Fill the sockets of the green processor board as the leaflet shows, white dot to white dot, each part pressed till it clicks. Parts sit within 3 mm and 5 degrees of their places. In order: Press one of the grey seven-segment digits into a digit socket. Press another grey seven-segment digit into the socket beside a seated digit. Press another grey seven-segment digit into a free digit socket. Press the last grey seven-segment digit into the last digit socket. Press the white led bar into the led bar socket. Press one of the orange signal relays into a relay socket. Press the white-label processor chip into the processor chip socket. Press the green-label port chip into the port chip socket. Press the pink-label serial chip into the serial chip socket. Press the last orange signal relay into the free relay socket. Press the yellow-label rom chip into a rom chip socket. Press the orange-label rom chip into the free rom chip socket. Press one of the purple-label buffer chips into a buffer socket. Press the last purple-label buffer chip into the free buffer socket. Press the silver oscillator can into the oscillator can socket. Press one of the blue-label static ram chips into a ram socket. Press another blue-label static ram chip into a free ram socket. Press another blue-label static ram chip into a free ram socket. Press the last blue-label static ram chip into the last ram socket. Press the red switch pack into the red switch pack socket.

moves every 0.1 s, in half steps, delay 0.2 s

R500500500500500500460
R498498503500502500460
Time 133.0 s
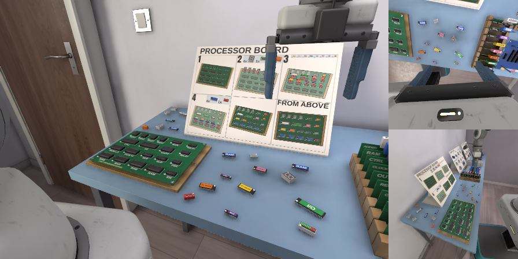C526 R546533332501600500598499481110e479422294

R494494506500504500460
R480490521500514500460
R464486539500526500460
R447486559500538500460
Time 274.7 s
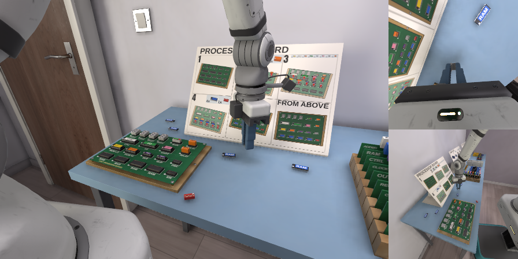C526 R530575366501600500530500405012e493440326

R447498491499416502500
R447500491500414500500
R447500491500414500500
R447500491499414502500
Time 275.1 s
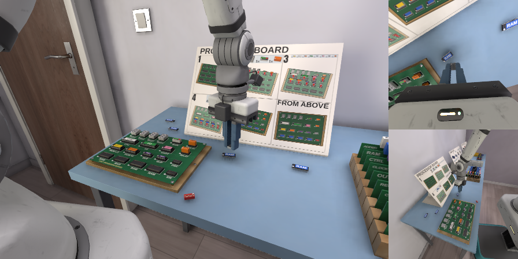C526 R518574364501600500580499440012e487437325

R447500491499414502500
R447500491500414500500
R447500491500416500500
R449500492499416502500
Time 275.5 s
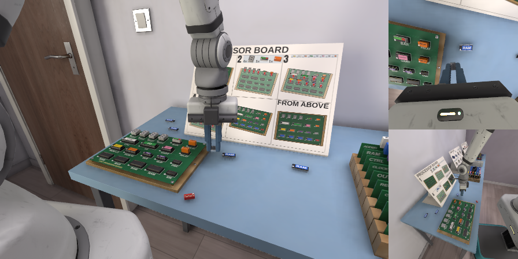C526 R507574362501600500600499501012e482434325

R449498492499414502500
R447498491500414500500
R449502492502418501500
R455504493501426503500
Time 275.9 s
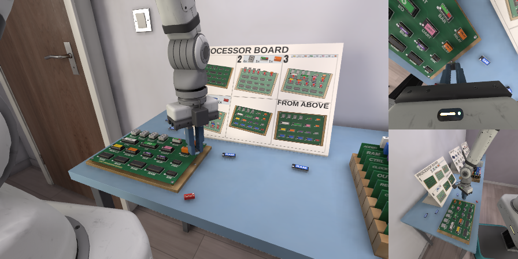C526 R497574360501600499584500554012e477433325

R465508495499442502500
R474512496500460500500
R488510497500480500500
R497506498500492500500
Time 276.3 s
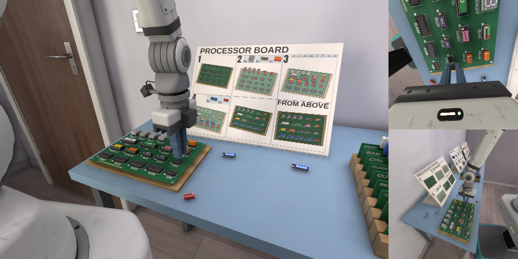C526 R487576359501600500546500589012e472432326

hold
hold
hold
hold
hold
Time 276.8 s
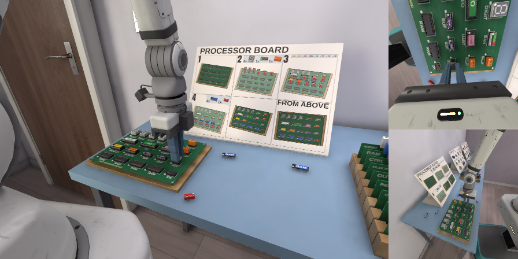C526 R487577359501600500543500590012e472432327

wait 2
R499502502
R499504502
R497506501
R497506501
R497506501
R497504501
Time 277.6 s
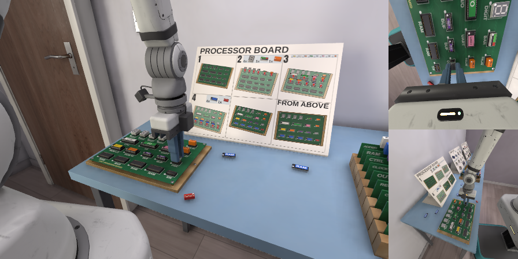C526 R486578359501600500543500590012e472433328

R500504500
R501504498
hold
hold
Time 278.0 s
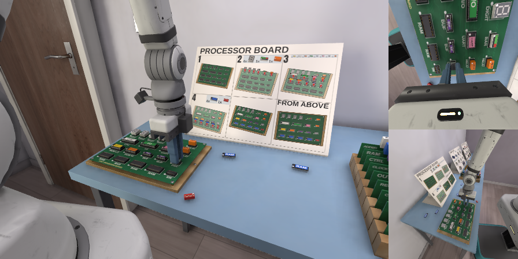C526 R486579359501600500543500590012e472434329

R500508500
R500516500
R500522500
R500526500
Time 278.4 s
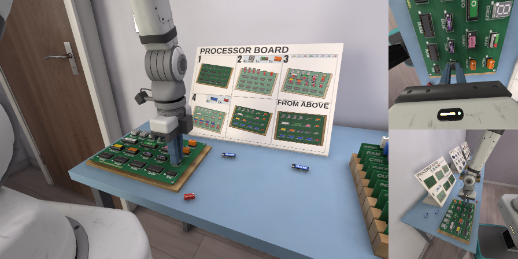C526 R486579359501600500543499590012e473434329

R501526498
hold
hold
R501512498
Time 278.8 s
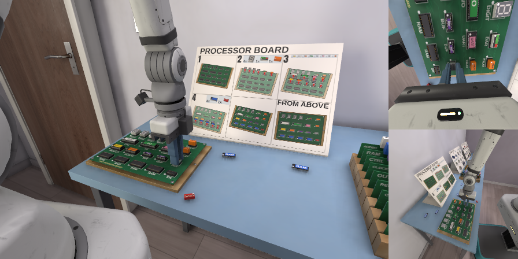C526 R486580359500600501543499590012e473434330

R501504498498500499511
R501500498
hold
hold
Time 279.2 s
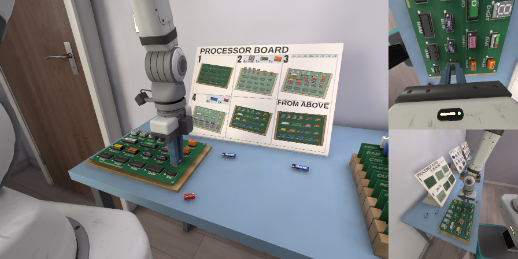C526 R486580359501600500543500590014e473434329

hold
R499492502
R496482507
R486470519
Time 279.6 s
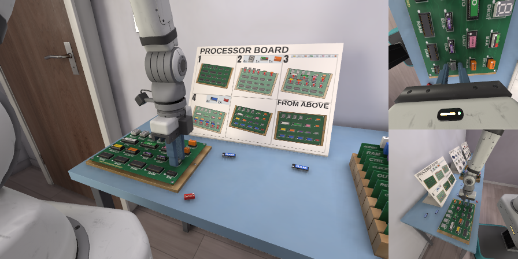C526 R486579359501600500543500590023e472434329

R473466535500502500507
R457474563
R446488584500502500500
R449498605
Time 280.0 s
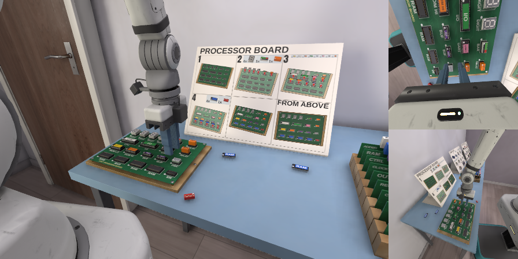C526 R481573367501600500544499590030e467431328

R462500615502502501500
R480502619501504503500
R498502621
R516506615500502500500
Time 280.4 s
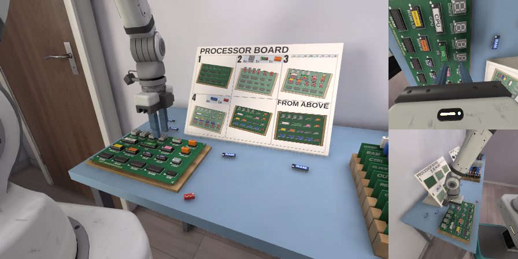C526 R472572391501600500546500589030e462438339

R526510603
R527518578
R522524551
R512520526503502499500
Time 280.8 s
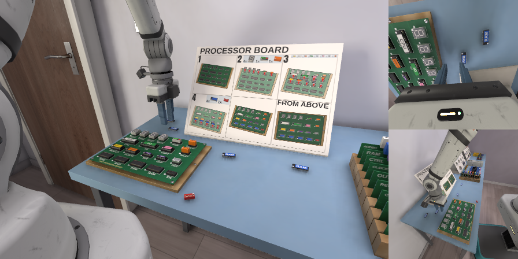C526 R477575412501600499546501589030e464449350

R504512509
R500506500
hold
hold
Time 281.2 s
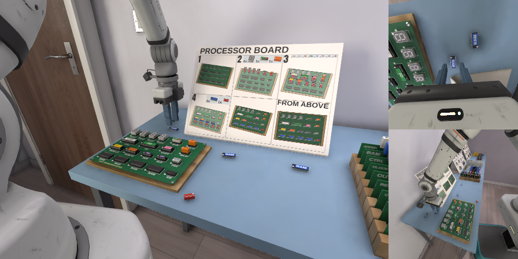C526 R478578416501600500547499588030e465452353

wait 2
R500508500
R501516498
R503522499
R503522499
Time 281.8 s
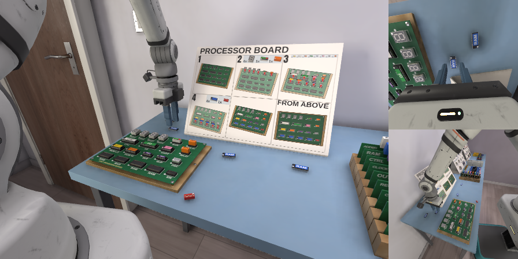C526 R478579416501600500547499588030e465453353

R500518500
R500512500
R500506500
R500502500500500500483
